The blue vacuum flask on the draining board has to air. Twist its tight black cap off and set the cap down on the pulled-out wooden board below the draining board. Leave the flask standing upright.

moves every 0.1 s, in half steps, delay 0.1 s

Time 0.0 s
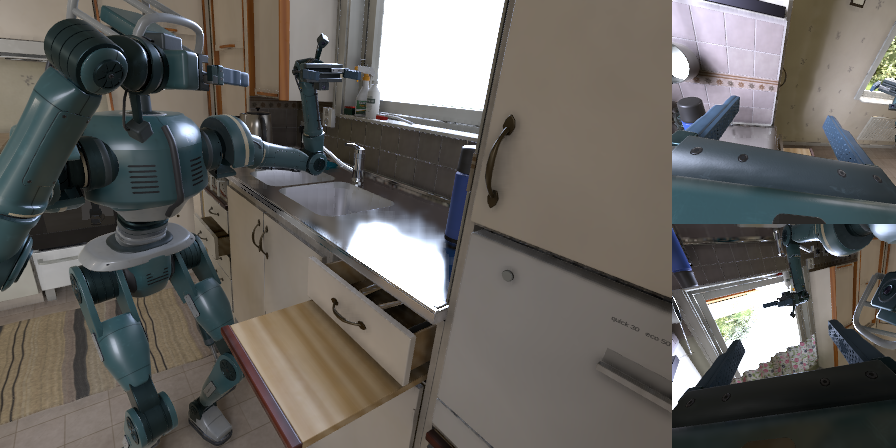C521 R452502414534508594406502534110e390559358 L503496503546508412411506454110e484565568

hold
R500500500503500508500 L505502495500498502500
R500500500507502519500 L512506486499498504500
R500500500514504540500 L524514472497494507500
R500500500524504563500 L540524457496490513500
R500500500529506580500 L556534447497488517500
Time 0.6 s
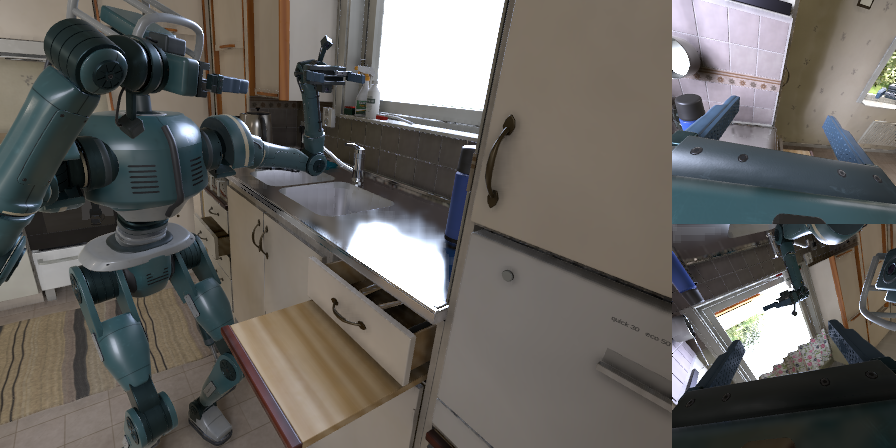C521 R452502414534507594411470535110e387557357 L509500497550509414413500450110e484566568

R500500500532506588500 L568542443497484517500
R500500500532506590500 L572550444499482516500
R500498500532508590500 L575558450499480516500
R500500500533508592500 L577562460500480514500
R500500500535506592500 L576566468502480514500
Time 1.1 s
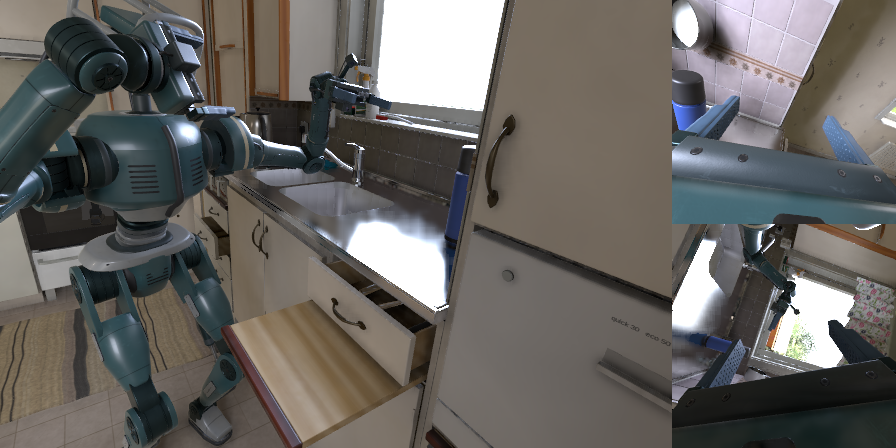C521 R452502414534508594471406519110e380550353 L529514483562517423424486436110e482563570

R500500500534506590500 L577572476502480512500
R500500500532506590500 L576576484504482510500
R500500500532506588500 L574580492507482509500
R500498500529506582500 L571582501509482509500e497480509
R500500500523506567500 L568582509509482507500e499488504
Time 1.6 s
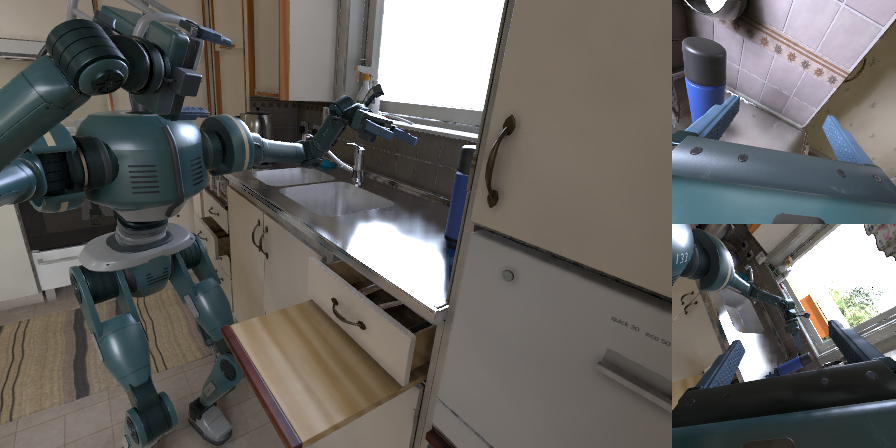C521 R452502414534507594545411490110e375545352 L548533479571526435437483424110e482560572

R500500500515504546500 L566584518511482504500e500504500
R500504500508502525500 L563584525511484504500e501518494
R498510502502504512500 L560586531513488504500e499518496
R499520506500506510500 L555586538515490504500
R499528508498506512500 L550584547516490501500
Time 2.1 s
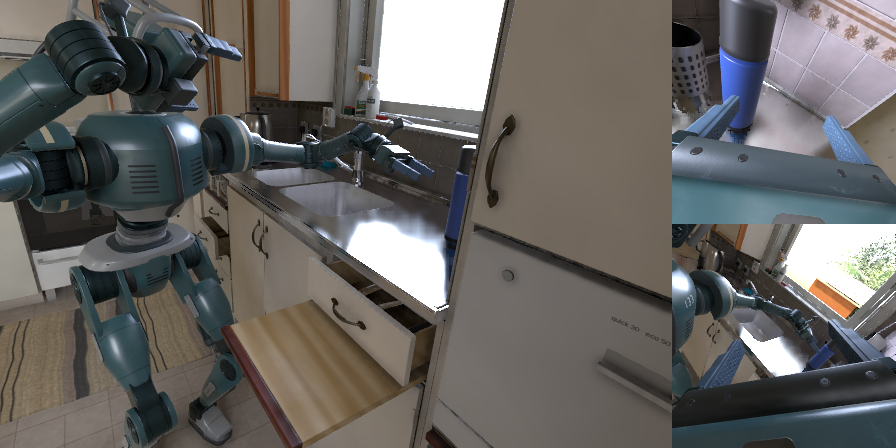C521 R452503415536509593570432480110e372541352 L565557485578536449449489415110e482561572

R504532510496508515500 L542576548514490500500
R508534511496510515500 L535566545512494500500
R509528509496508513500 L526550536510496500500
R509520505497506509500 L516530526508498501500
R505510503499504504500 L508516513
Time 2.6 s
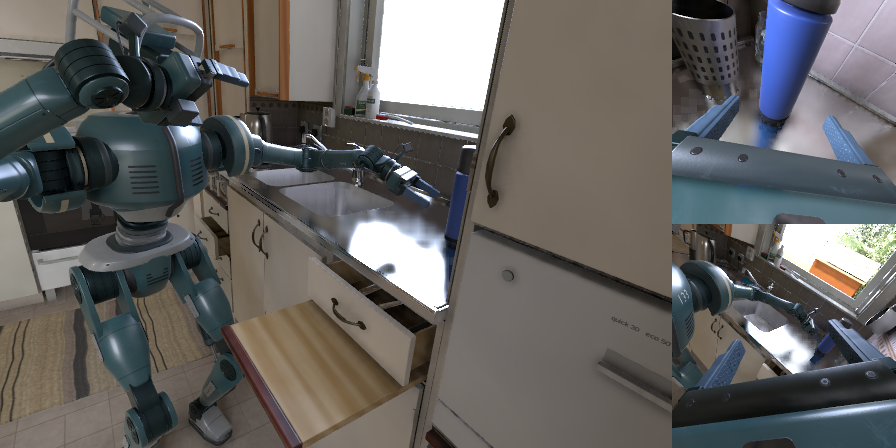C521 R454511417541517590577441476110e368541351 L575574497581542458454499411110e479565573

hold
L500500502500498500500
hold
hold
L504502497
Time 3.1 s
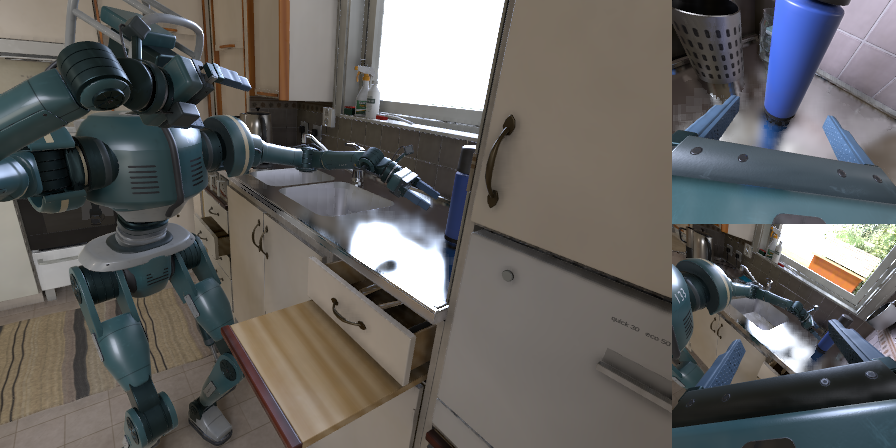C521 R454512417542517589577442475110e368541351 L576575498581542459455500411110e479565573

L511506494
L526512488
L541520479
L554526473
L564530468
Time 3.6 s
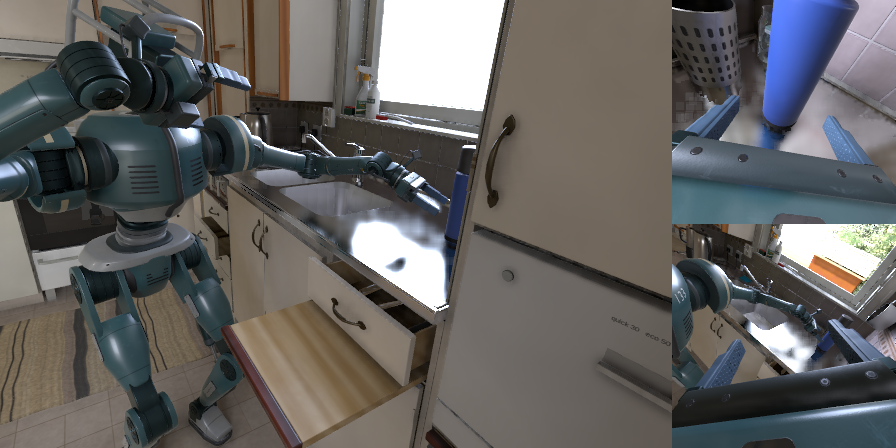C521 R454512417542517589577441475110e368541351 L583579495581542459455500411110e483569568

L560528468
L549522474500500498460
L536516482500498498460
L522510488500498500460
L513506494500500500460
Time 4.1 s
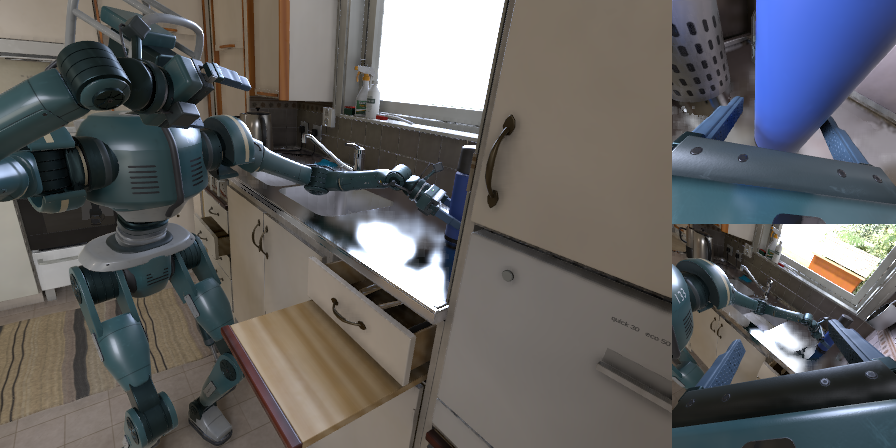C521 R454512417542517589577442475110e368540351 L596585487581542459455500411097e490578552

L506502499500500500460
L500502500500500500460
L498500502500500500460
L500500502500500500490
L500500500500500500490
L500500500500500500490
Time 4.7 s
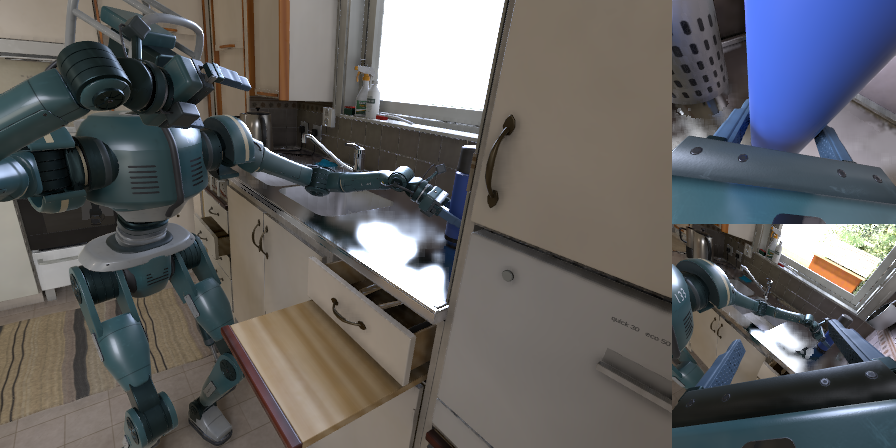C521 R454512417542517589577442475110e368541351 L597586487581542459455500411074e491579549

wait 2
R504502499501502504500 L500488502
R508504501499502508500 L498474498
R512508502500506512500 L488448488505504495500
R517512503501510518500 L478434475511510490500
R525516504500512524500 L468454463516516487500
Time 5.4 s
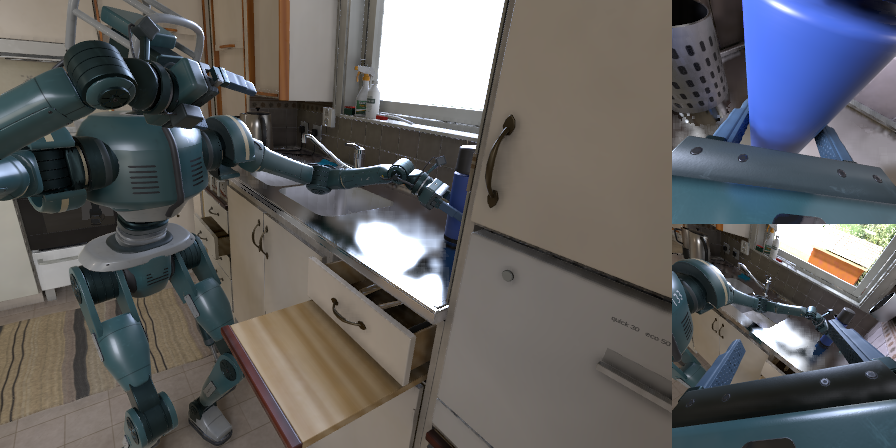C521 R457514418544521587581449472110e369538351 L595576484581542458452505413075e492576550

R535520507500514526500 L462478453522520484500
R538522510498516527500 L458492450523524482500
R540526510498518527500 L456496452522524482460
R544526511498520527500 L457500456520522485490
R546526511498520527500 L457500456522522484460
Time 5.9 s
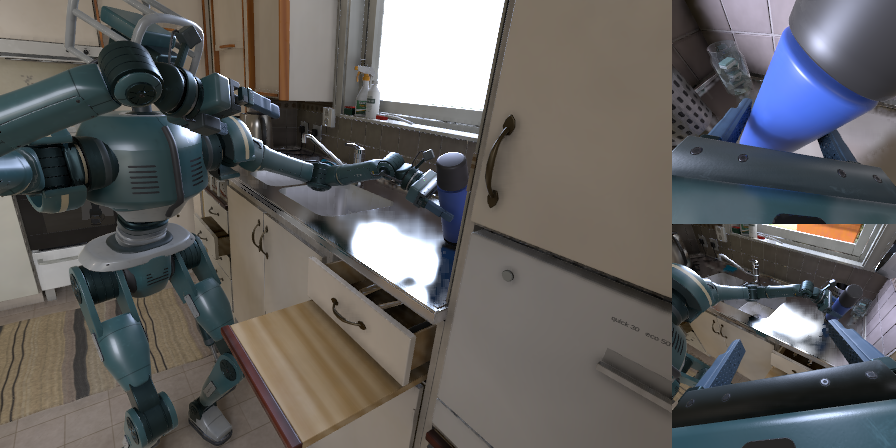C521 R466520420549533580586469460110e373532353 L585573473578539451439530427082e492575551

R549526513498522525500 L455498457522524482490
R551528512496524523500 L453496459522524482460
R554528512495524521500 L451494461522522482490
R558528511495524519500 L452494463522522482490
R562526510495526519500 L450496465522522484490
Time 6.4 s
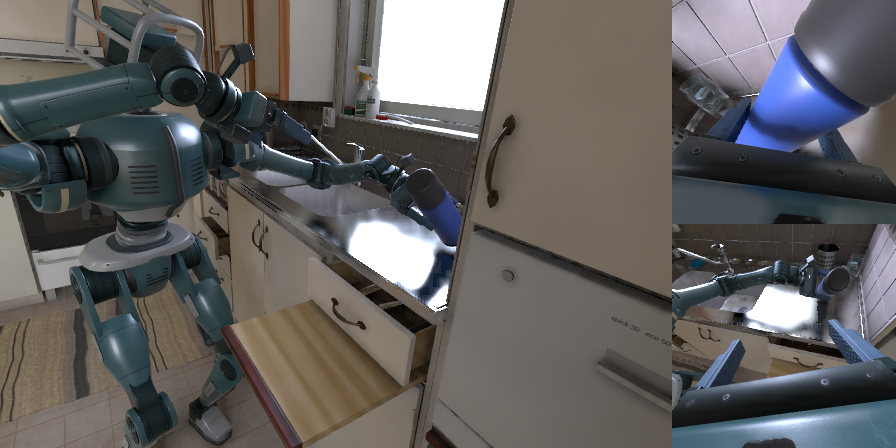C521 R481527423556548567581486443110e381523358 L572573461573538443433555450083e492574553

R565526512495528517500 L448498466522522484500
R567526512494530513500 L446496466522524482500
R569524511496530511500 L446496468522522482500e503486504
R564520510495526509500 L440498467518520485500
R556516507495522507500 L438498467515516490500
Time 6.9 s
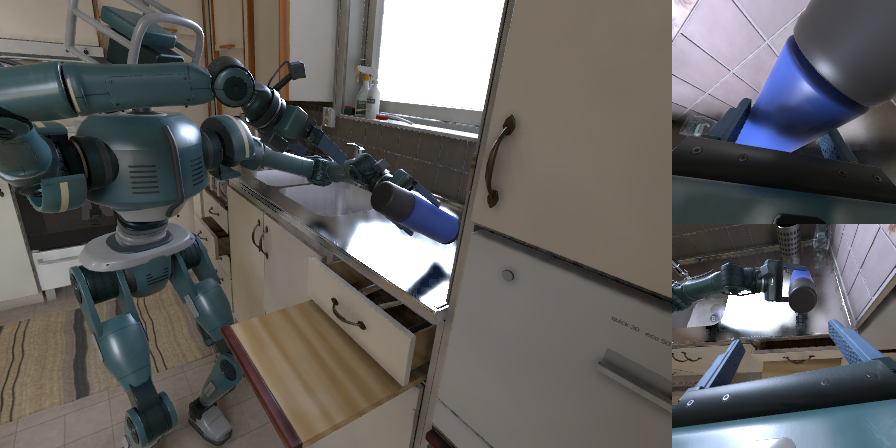C521 R499534426565559549564493423110e393511369 L557573452566540437435573479082e492571553

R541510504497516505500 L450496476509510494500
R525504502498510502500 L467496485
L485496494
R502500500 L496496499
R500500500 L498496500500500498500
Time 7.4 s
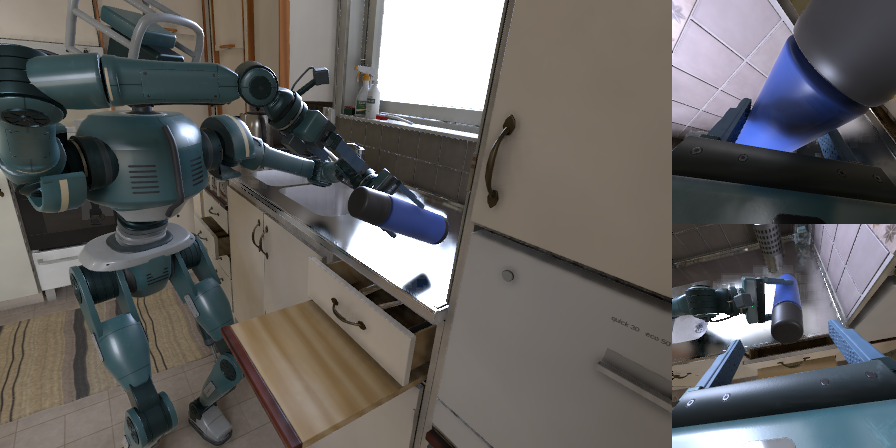C521 R507536427567562540556493417110e400507377 L548572447564541435437577487082e493571552

hold
hold
R500512502500500498500
R503524504501498494500
R507538505502498486500e497506492
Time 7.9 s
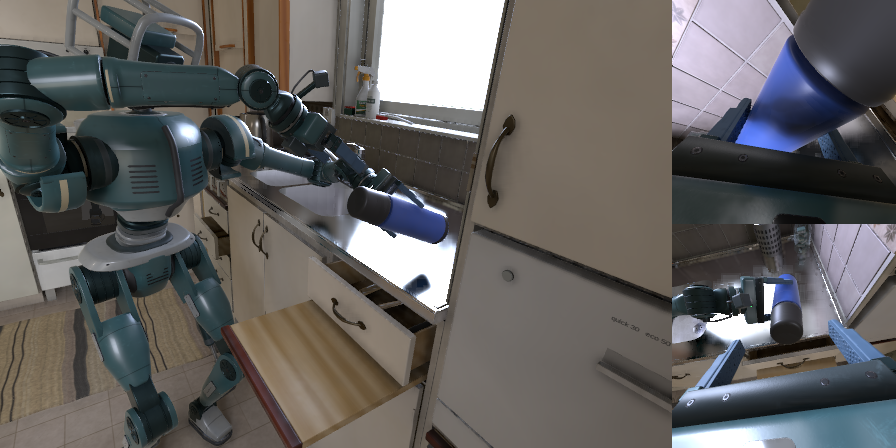C521 R508538428568561540556492417110e400507377 L547572447564541435438577487082e493571552

R513546506500496476500e493500495
R513550508501496469500e499504496 L500498500
R518554509501496469500e510512498
R531554515502498473500e530524507
R546552525501498480475e548536519
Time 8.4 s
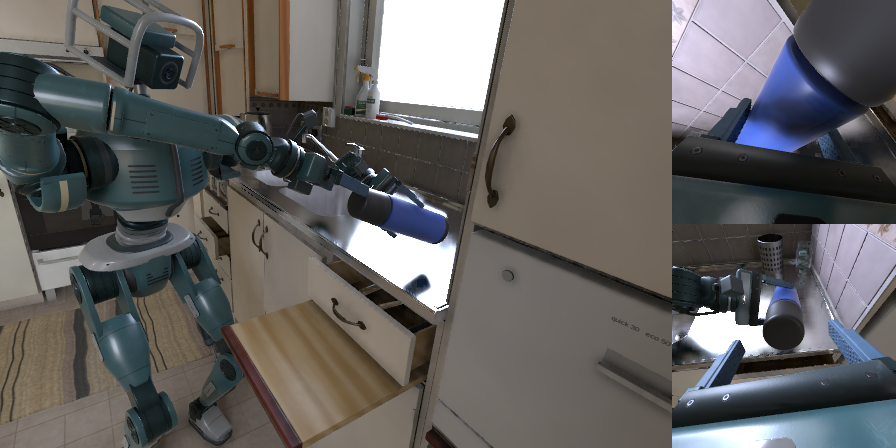C521 R513553431580541544555479419110e403511377 L548572447564541435438577487082e493571552

R555544530500500488500e555540528
R555530528e551538530
R540516524e536528525
R525510514e523518517
R511504506e511508508
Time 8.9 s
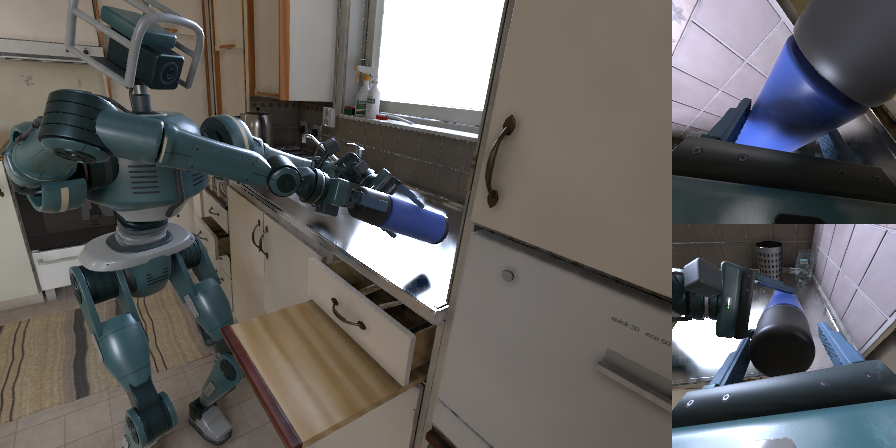C521 R525561437582536544554476420085e413519382 L548572447564541435438577487082e493572552

Re503500504
hold
R500500498500500500460
R500500500500500500460
R500500500500500500460
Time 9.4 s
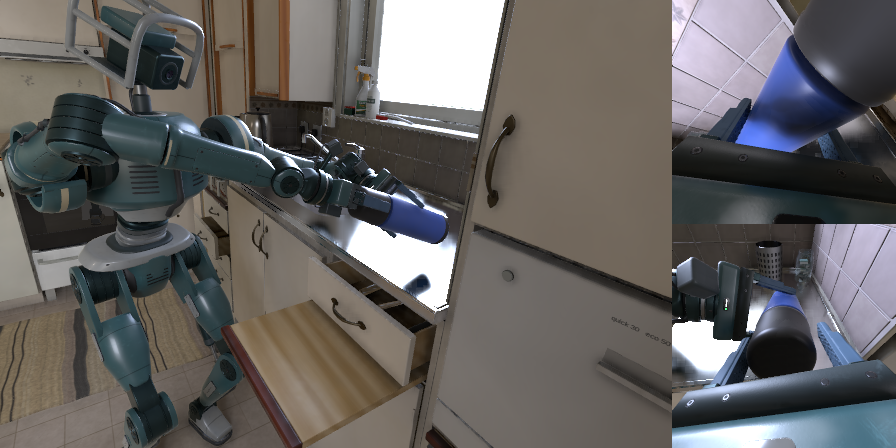C521 R526561438582536544554476420079e415521383 L548572447564541435438577487082e493572552

R500500500500500500460 L498498500
R500500500500500500490
R500500500500500500490
R500498500500500500490
hold
hold
R500500500
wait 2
L498500500500500500510
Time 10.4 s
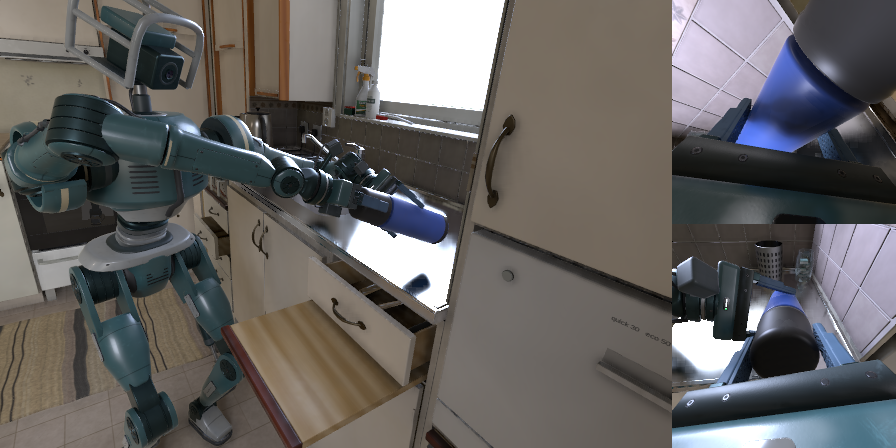C521 R526561438582536544554476420073e415521383 L548572447564541435438577487082e493572552

L498498500500500500509
hold
L500500500
L502504502500500498500
L509506505503500495500
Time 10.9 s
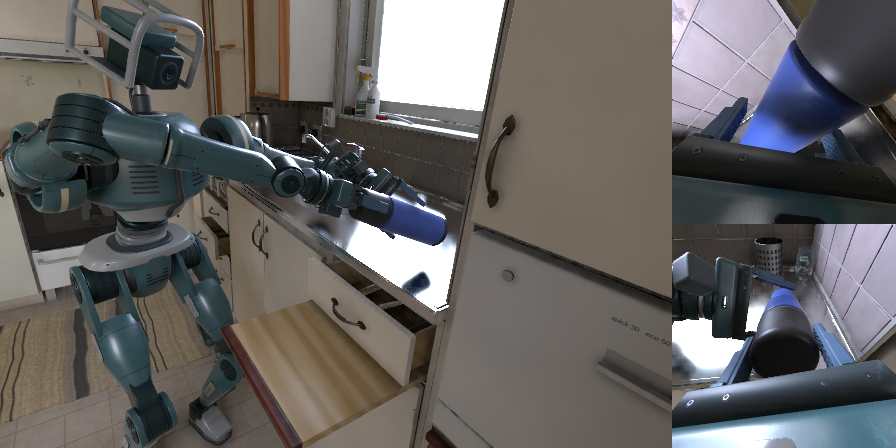C521 R526562438581538544555476420073e415520384 L548572447564540435438578487091e493572552

L518508509506500489500
L530512513509502482500
L537518516513502478500
L537518518514500475500
L531514517511500480493
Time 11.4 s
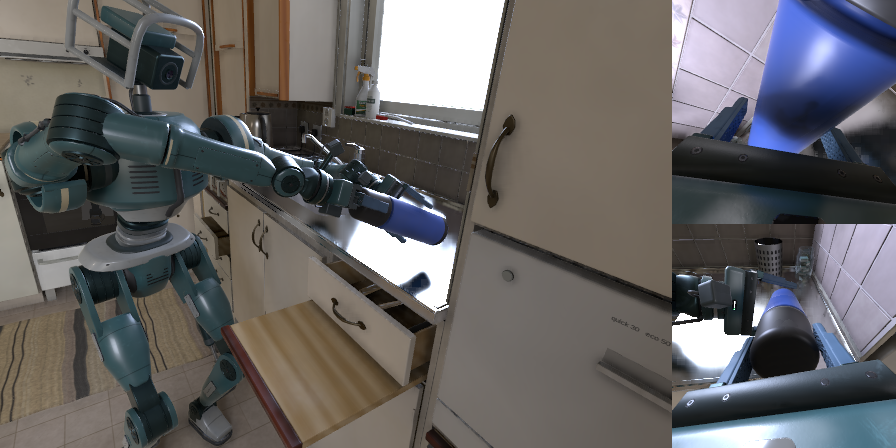C521 R526562438581538544555476420073e415520384 L555575450569536438450587495091e492572554

L522508511506500487500
L513504506505500491500
hold
hold
L498500500500500500460
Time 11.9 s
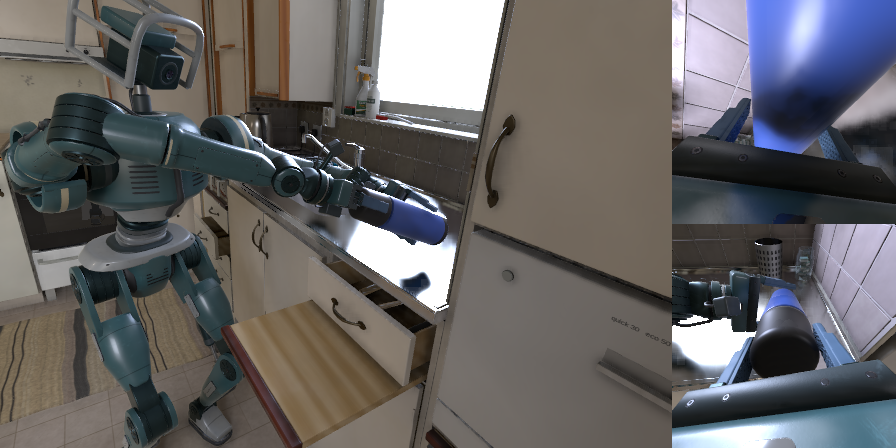C521 R526562438581538544555476420073e415520384 L559577452573532439459591499084e491572555

L498500500500500500460
L500498500500500500460
L500498500500500500490
L500498500498500500490
L500498500498500500490
hold
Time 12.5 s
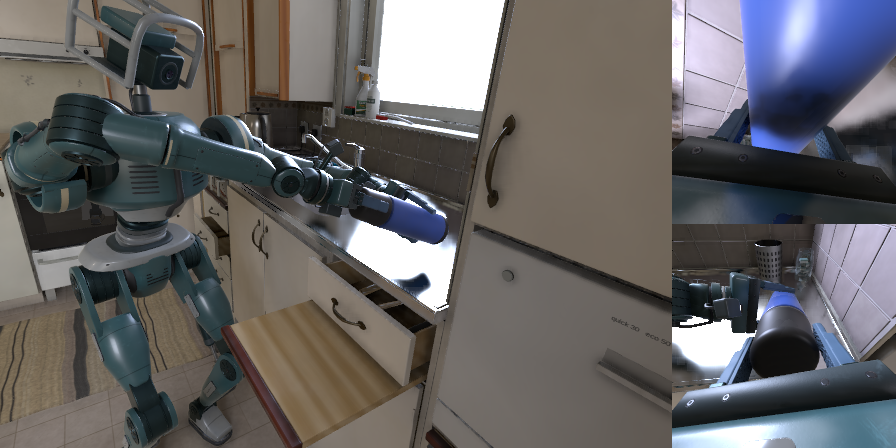C521 R526562438582537544554476420073e415520384 L559578452573532439459591500073e491572555

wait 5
L500496500
hold
hold
hold
R498500500491494493500 L498498500498500502500
R498500500475488486500 L498498500500500502500
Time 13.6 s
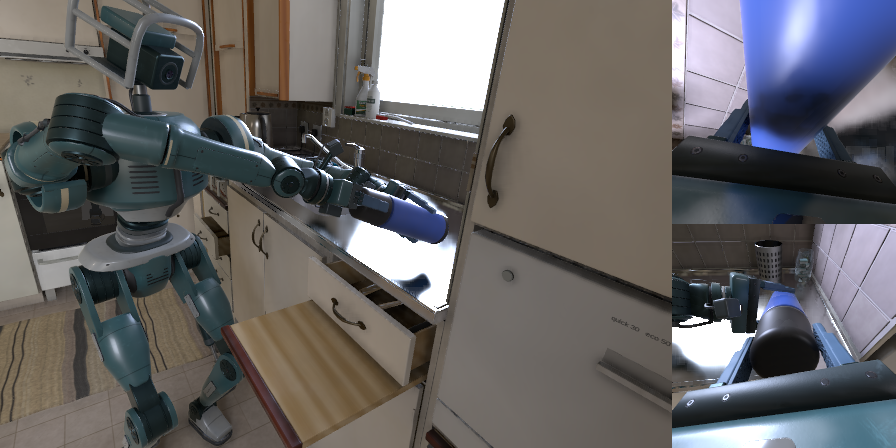C521 R526561438582537544555474420073e415521383 L559577452573532439459591500073e491572555

R496500501454480475500 L498498500501502504500
R496500503434472464500 L500498500503502504500
R496502503422466458500 L500498500503502506500
R496504501418464456500 L500500500505500505500
R496504501418464454500e499506494 L500498500505500505500
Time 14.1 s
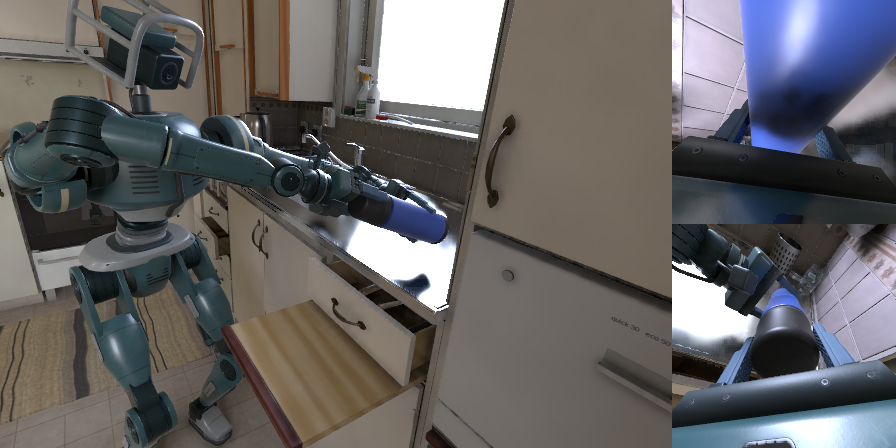C521 R526562438582536544555429456073e415522383 L559577452571535439458591503073e492571555

R498504500416464455500e499508494 L500498502505500505500
R498504498416464455500 L500498502503500508500
R497504496416464457500 L500498500505502507500
R499504494416464455500 L500498500505500507500
R499504494416464455500 L500496502503500508500
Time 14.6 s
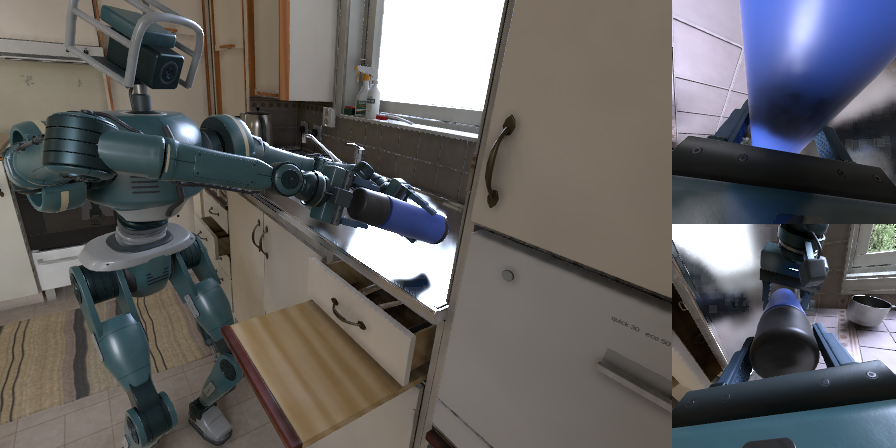C521 R525563438582536545518410540073e414527379 L559578452568541439456589510073e493569554

R501504494416466455500 L500498502504500510500
R501502494416466455500 L500496502504500510500
R503502491416464455500 L500498502504500510500
R502502489418464454500 L500498502504500512500
R502500489418464452500 L500498500504500510500
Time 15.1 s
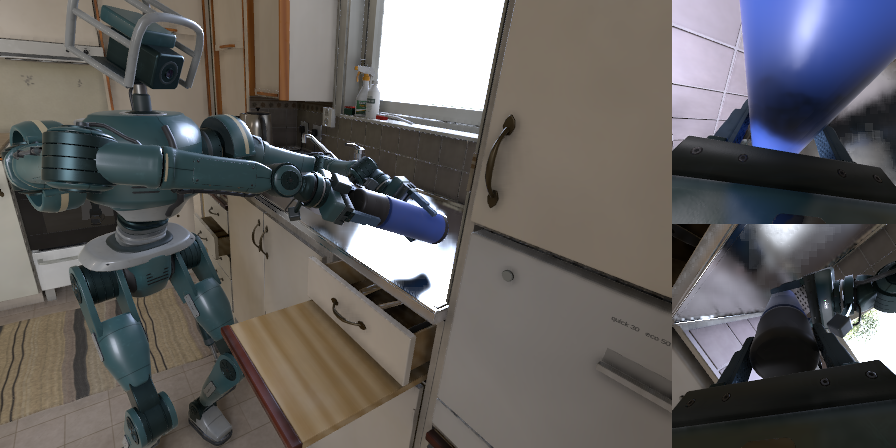C521 R525563438581537545464471589073e414531378 L559578452565547440454587518073e494568553

R502498489418466452500 L500496500502502510500
R503498491418466452500 L500496502502502512500
R505496491416464453500 L500498502502502512500
R503496491418464452500 L500498502502502512500
R503496491418464452500 L498498502502502510500
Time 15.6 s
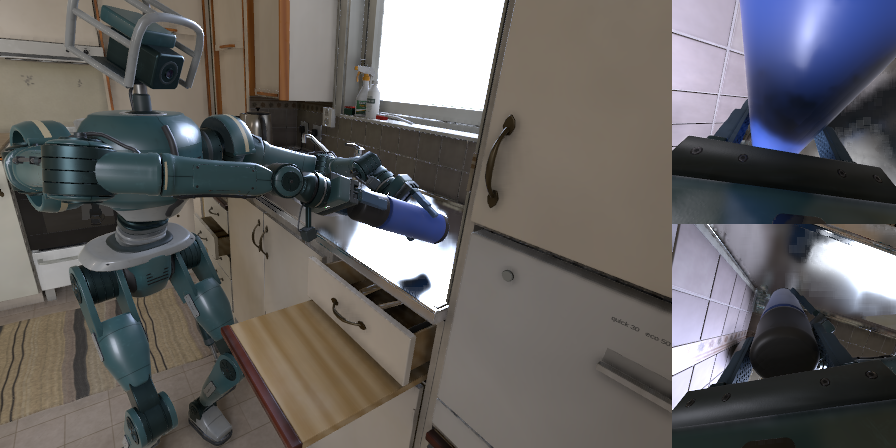C521 R525563437581538545442558557073e414534377 L559578452562553442451584525073e495567551

R503494493418464452500 L498498502502502510500
R503494493418464452500 L500500502504502512500
R501494496418464452500 L500500502504502510500
R499494496418464452500 L498498502504502510500
R500492498418464452500 L498498502504502510500
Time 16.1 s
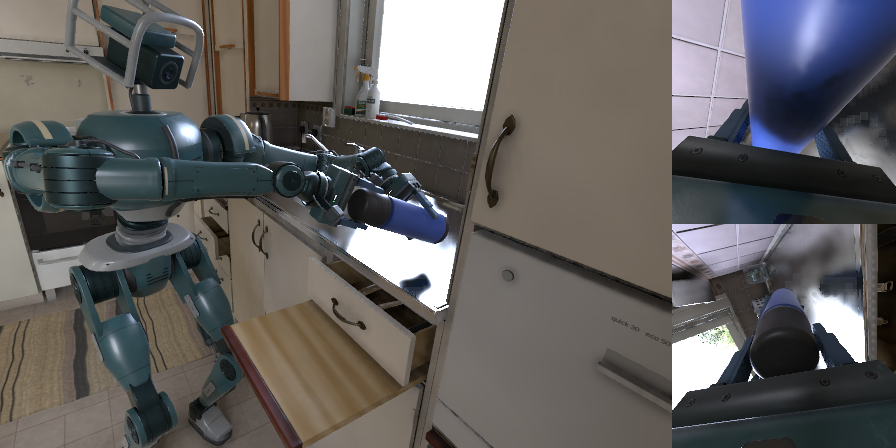C521 R526562436581538544471592475073e414536376 L559578452558559444448580531073e496565549

R500494498418464452500 L500500502504502510500
R500494500418462452500 L500500502503502508500
R498494500418462454500 L500498502501502508500
R496496503422466456500e498490500 L500500500501502506500
R496496503429468459500 L500500502501502504500
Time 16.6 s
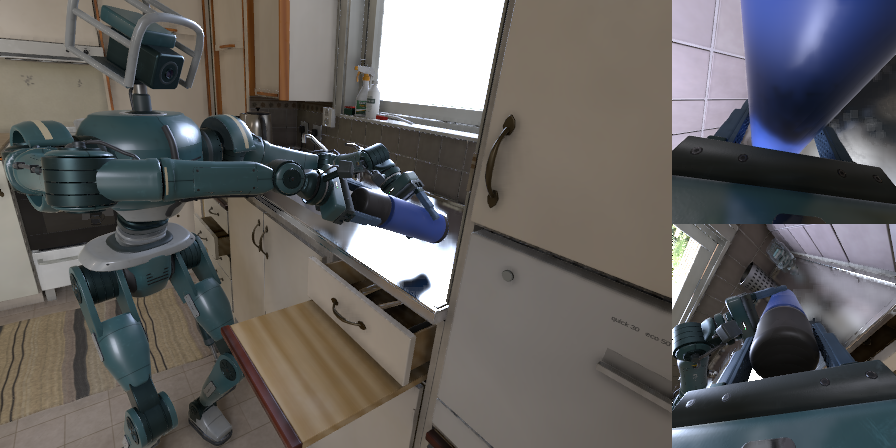C521 R526561436582537545526545415073e414537376 L558578452554565446446575537073e497565547

R496496503447476470500 L500498502501500504500
R496496501469486481500
R493496497485492492500
R489496496
R491496497500500500500
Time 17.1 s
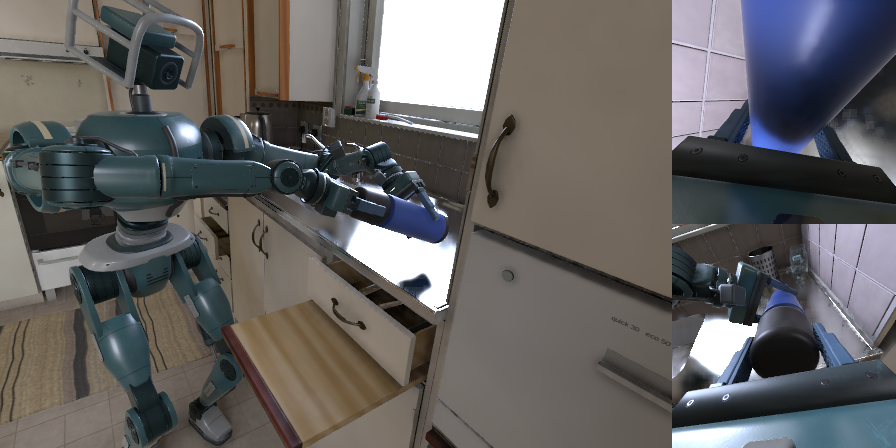C521 R525561436582536545549497413073e414535376 L558578453552566447445574538073e498565546

hold
hold
R489496496
R478490489
R463482482
